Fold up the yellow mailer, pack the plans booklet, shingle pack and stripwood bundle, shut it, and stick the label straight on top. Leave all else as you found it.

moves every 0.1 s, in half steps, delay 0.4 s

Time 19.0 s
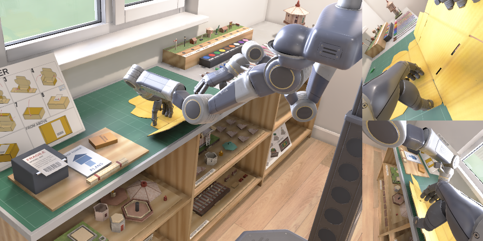C531 R540674575485599497403485479052t515514624i521581625m504581625r488582622l472584609e629678586 L496702593507600496440501420071t514497625i521410626m504412625r488410621l473410609e526652523

R518494549499508496500 L491508486494488511500m494479501
R527490567499510494500 L486488477497482514500t500503500i500496500m494480500r500496500l500495498
R532488570502510492500 L489470467498476512500r500497500
R536486565502512492500 L493454456500472508500m503504500l499497499
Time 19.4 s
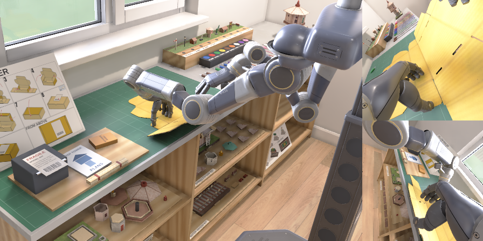C531 R540674575485599497403485479053t515513624i521581625m504581625r488582622l473584609e629678587 L496702592507600496440501420072t514498624i521410626m504410625r488410621l473410609e527653523

R538484563502512492500 L497454446499470504500m505512501
R536486565502512492500 L498458442498468502500m505514500
R533488568502512492500 L497462444498468500500m503511499
R510488571501514496500 L499474455500470500500
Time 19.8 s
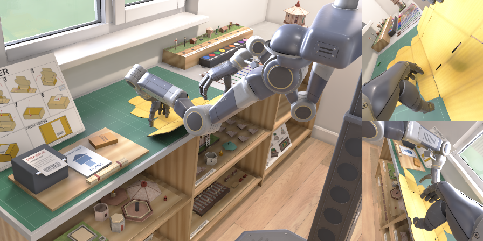C531 R545672590490599497401490487053t515513624i521581625m504581625r488582622l472584609e629678588 L492698587500600497452498412088t515501624i522406626m498389625r488406622l473406608e531661514

R472484576502520502500 L505496468500470500500
R447482577503524507500 L509510475498470500500
R437480577502526509500 L509514477498472500500
R432482572502526511500 L508512479500472500500
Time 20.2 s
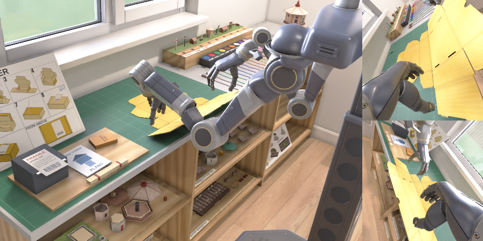C531 R552668606495600499400495498053t515513624i521581625m504581625r488582622l472584609e626677592 L492689574500600497477497403080t515501624i522406626m504405625r488405621l472405607e537667506

R424482562502524511500 L510512480500470500500
R413484543502522509500 L511514478500470500500
R403488525503520507500 L511514478500472500500
R398490511503518505500 L511516478500472500500
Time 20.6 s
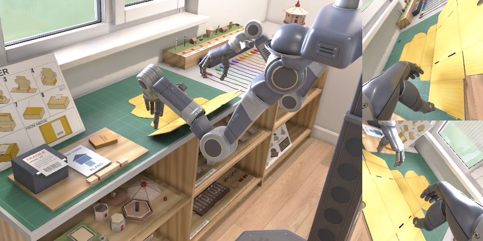C531 R540664622491600501402491515053t515513624i521581625m504581625r488582622l472584609e617672600 L493691569501600497497497400080t515501624i522406626m504406625r488405621l472405607e545672503

R397492503503516505500 L508520479500470502500
R398496501503516505500 L510530484498472500500
R397504503503514507500 L511540488498478500500
R398514507503512507500m500501500 L508540493500484500500
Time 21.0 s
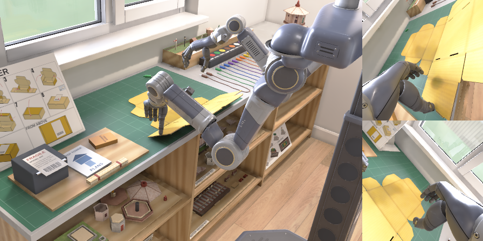C531 R520661631486599503406486530053t515513624i521581625m504581625r488582622l472584609e605664604 L495694565501600497520497402080t515501624i522406626m504406625r488405621l472405607e554676500

R399522512503512505500 L504534499500492500500
R405528513503512505500 L502528498
R409530514503512505500 L503534496498500500500i499500500
R422528512503510505500 L503540496m499498501
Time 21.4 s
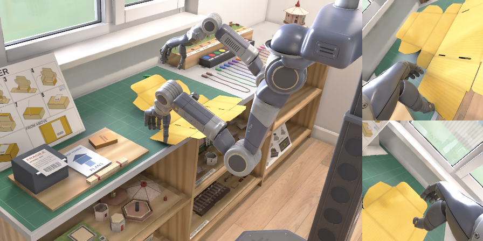C531 R497662632484599506410483541053t515513624i521581625m504581625r488582622l472584609e592654604 L497701561502600497538496408080t515501624i522406626m504406625r488405621l472405607e563678498

R456518505 Lt501498501
L506540493
R496504499 Lt501496501i500499500m499495502
R496502499
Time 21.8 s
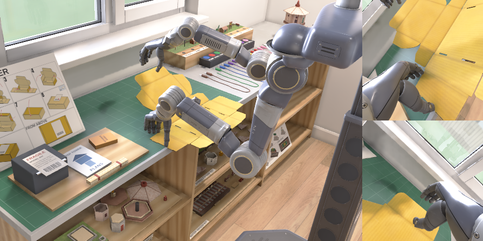C531 R477667636483598509415481548054t515513624i521581625m504582625r488582622l472584609e581640603 L496703562500600498541498409081t515503624i521406625m505408624r488405621l472405607e563678498

Lt501495501m498494502
R499506496
R503526486498498498500 Lt501494501m498493502
R507542477497496493500 Lt501493501m498492502
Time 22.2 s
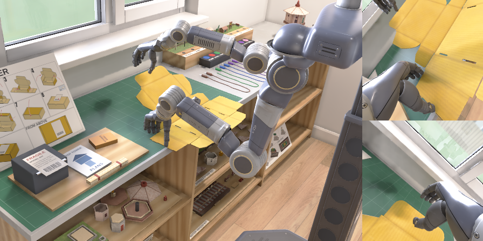C531 R474668636482598510415479549054t515513624i521581625m504582625r488582622l472584609e580639602 L496703562500600498541498409080t515503624i521406625m505409625r488405621l472405607e563678498

R505544475495496493500
R503538474497498493500 Lt501493501m497491502
R500530471497500495500 Lt501492501
R497520475500500500500 Lm497490502
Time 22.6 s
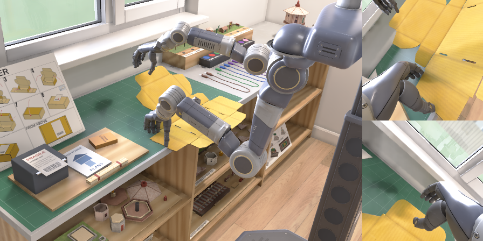C531 R475672634483598509415481548054t515513624i521581625m504582625r488582622l472584609e581641601 L496703562500600498541498409081t515503624i521406625m505409625r488405621l472405607e563678498

R502508482509500514500
R506500489515500526500 Lt501492501
R510498490516500530500 Lt501491501m497489502
R512500490518500532500 Lm497489501
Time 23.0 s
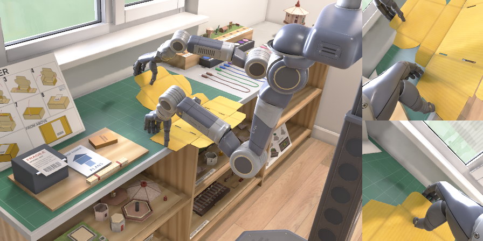C531 R476679628487599507413485548054t515513624i521581625m504582625r488582622l472584609e582644599 L496703562500600498541498409081t515502624i521405625m504408625r488405621l472405607e563678498

R512502490518500532500
R512504490518500530500t502498500i501496500 Lt501491500m497488501
R513506488518500532500i501495500
R515506489518498532500t502497501i501494500 Li500502500
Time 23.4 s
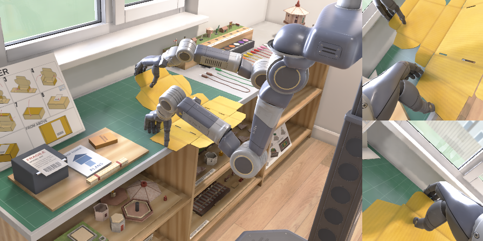C531 R477678626468593518418464545055t514513624i521584625m504582625r488582622l472584609e592657597 L497703562500600498541499409081t515502624i521405625m504407625r488405621l472405607e563679498

R515508489518498530500t503496501i500493500e545536479 Lt502491501
R517512487516500530500e543530482 Lt502491501
R531520488515500528500t502495501i499493500e553530489 Li500503500m497488501
R543524489512498523500t501495500i499492499
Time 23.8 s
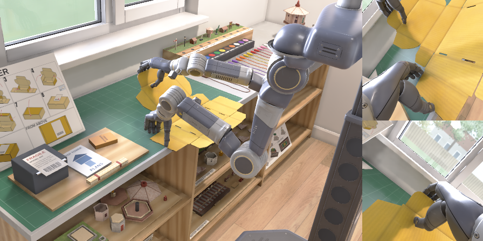C531 R479677625447580529430440539054t514514624i521585625m504582625r488582622l473584609e603667593 L497703562500600498541499409081t514501624i521404625m504406625r488405621l472405607e564679498

R544524483506498509500
R531520478499498496500t500499500i500496500r500498500l500498500 Lt502490501
R505512495493500484500t499508499m500498499r500496500l500496500 Lt503490502i500499501m496488502
R481504514488500477500t500515498i500495500m500496499l500496500
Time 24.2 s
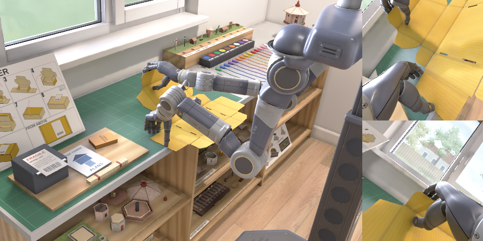C531 R485678623432563538445422531055t516512625i521584626m504582625r488582622l473584609e613673590 L497703562500600498540499409080t514502624i521406625m504406625r488405621l472405607e564679498

R472498519485500472500t500516498i500493500e457482511 Lt503490502i500499500
R474500515482500470500t499496500i501499500m500502501r500504500l500504500
R479502512482500468500t499490501r500504500l500504500
R481502512483500466500i501502500 Lt504489501m497488501
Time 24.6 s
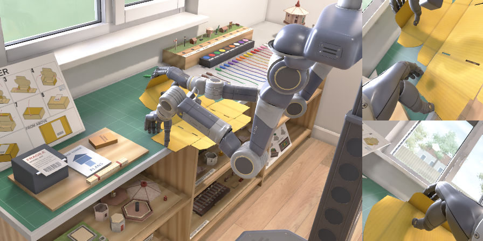C531 R490680621435567536441426532053t516514624i520583625m504581625r488579622l473581609e615674589 L497703562500600498540499409080t514501624i521406626m504406625r488405621l472405607e564679498

R479506512481498465500
R479512512481498465500
R479514512482500468500
R479514512482500468500i501498500 Lt504489501m497487500
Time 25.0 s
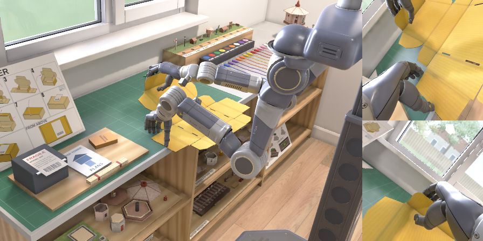C531 R486680624452584526427446541052t515515624i521582625m504581625r488581622l473583609e604668594 L497703562499600499540499408080t514501625i521406625m504406626r488405621l472405607e564679498

R479516512482500468500
R479516514482500468500
R484510509488500477500i500498500 Lt504489501
R493504503496500491500i499500500 Lm497491501
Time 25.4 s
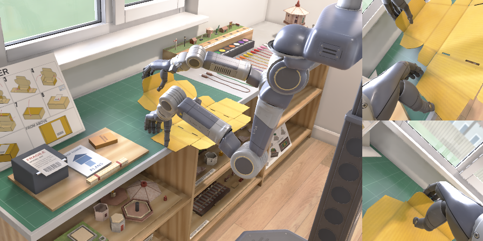C531 R483683626479597511415476547055t515512624i521583625m504582625r488582622l473584609e592656599 L497703562499600498540499408080t514501624i521406625m504406626r488405621l472405607e564679498

Lm498492501
R497502504 Lt503488501m498493501
Lm498494501
Lt502490501m499495501
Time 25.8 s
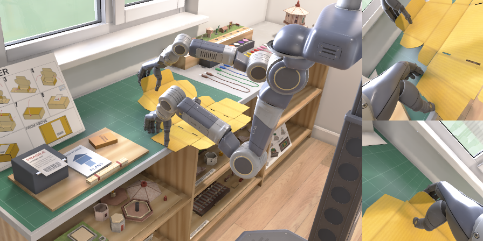C531 R481685627495600503412495548054t515512624i522581625m504582625r488582622l473584609e583645600 L496703562500600498540498409082t516501624i521406625m503402625r488405621l472405607e563679498

L504528499t500494501i500502501m500500501
L507510497t500490501i500505501m500502501r500504500l500503501
L513502497499504496500t500479501i500511501m501507501
L520500492498508498500t501468498i500517500m501511500r500504500l500503501
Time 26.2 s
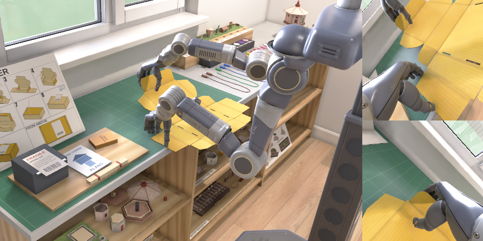C531 R481685628495600502412495548054t515512624i521581625m504582625r488582622l473584609e583645600 L496703562500600498541498409082t516501624i521406625m503402625r488405621l472405607e563679498

L524506491498508498500t501476498i500513500m501509500r500502500
L522516492498508500500t501483497i500513500m500506500r500503500l500503501
L515526495t501492498i500510499
L511538496498504498500t501500500i501508500m499500500
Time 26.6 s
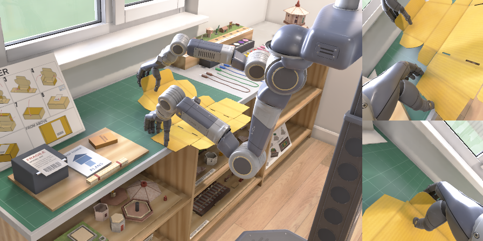C531 R480686628496600502412495548054t515512624i521581625m504582625r488582622l473584609e583645600 L497703561501600498539497408068t515491625i520410626m504405625r488409621l472407608e564679497

L509542496t500507501i501504500m500497500
L509542496t500512502i501502500m500495500
Lt500516502i501500500m500495500
Lt500518502i502498500
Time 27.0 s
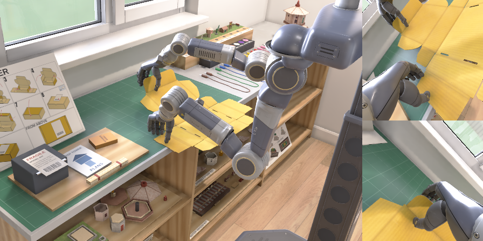C531 R481685628495600503412495548054t515512624i521581625m504582625r488582622l473584609e583645600 L500703560500600498536499407045t515473623i519414626m504414625r488412621l472410609e566679497

Lt500519502i502497500m500498500
Lt499519502i501496500m500498500
Lt499520502i501495500
R498502500 Lt499517502i501498500m500505500r500499500l500499500
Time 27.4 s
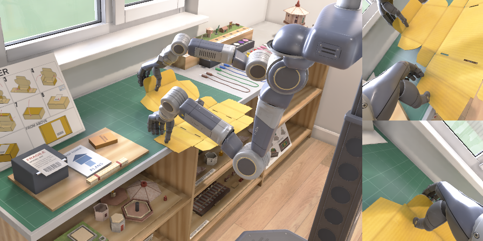C531 R481685628495600502412495548054t515512624i521581625m504582625r488582622l473584609e583645600 L499703561500600498536499407049t516475622i519415625m504408625r488412621l472410609e565679497

Lm500505500
hold
R498500498 Lt499512502i501504500m500505500r500511500l501511500
hold
R502498500498502498500t500501500m500499500r500496500l500497500
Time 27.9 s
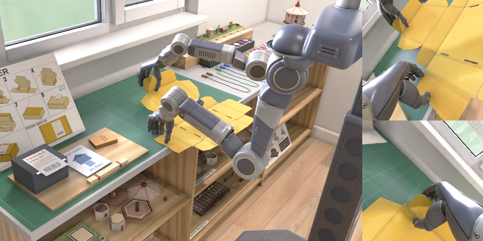C531 R481685628495600502412495548054t515512624i521581625m504582625r488582622l473584609e583645600 L499703561500600498536499407048t516476622i520415625m504410625r488411621l472409609e565679497

R514494511495510493500t500506500i500497500m500498500
R525490519492516488500t500505500i500495500m500495500r500495500l500496500
R528488522491518486500t500505500i500495500m500495500r500495500l500495500
R528490522491518486500t500504500i500495500m500495500r500495500l500495500
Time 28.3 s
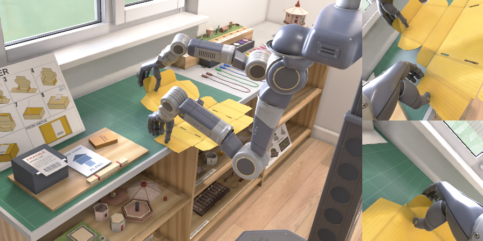C531 R481685628497600501413496549054t515513624i521581625m504581625r488580622l473582609e582644600 L499703561500600498536499407047t516476622i520415625m504414625r488422622l473420609e565679497

R528490522491518486500t500504500i500495500m500495500r500495500l500495500
R527490518492514488500t500504500i500495500m500495500r500495500l500495500
R514492509495508493500t500504500i500495500m500495500
Rt500504500i500497500
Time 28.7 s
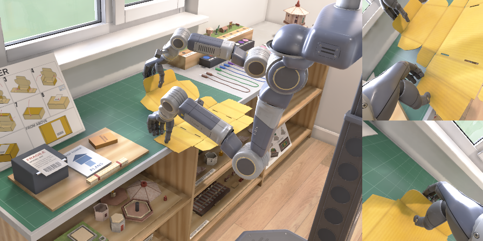C531 R487683633505600495420507559043t515518624i521576625m504576625r488575622l473577609e581641602 L499703561500600498536499407046t516477622i520415625m504414625r488422622l473420609e565679497

hold
R498502498t500499500m500499500r500498500l500498500
Rt500504500i500496500m500495500r500494500l500495500
Rm500495500
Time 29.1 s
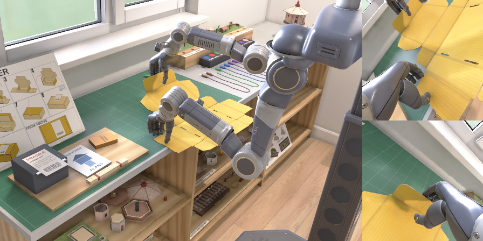C531 R491681635510599491425514565032t515523624i521570625m504570625r488570622l473572609e580639604 L499703561500600498536499407046t516477622i520415625m504414625r488422622l473420609e565679497

Ri500495500m500494500r500495500l500495500
Rt500504500i500495500m500496500l500496500
Rt500504500
Rt500501500i500499500
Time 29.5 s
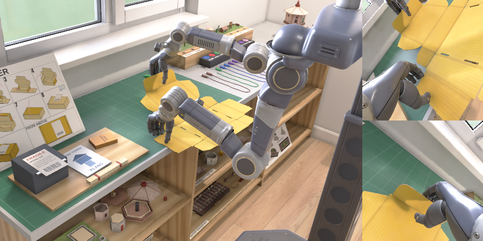C531 R491681635510599491425514564026t515526624i521567625m504566626r488565622l473568609e580639604 L499703561500600498536499407046t516477622i520415625m504414625r488422622l473420609e565679497

Rt500506498i500497499m500497499
Rt500504500i500495500m500494500r500494500l500495500
Ri500496500
Ri500497500m500495500r500494500l500495500
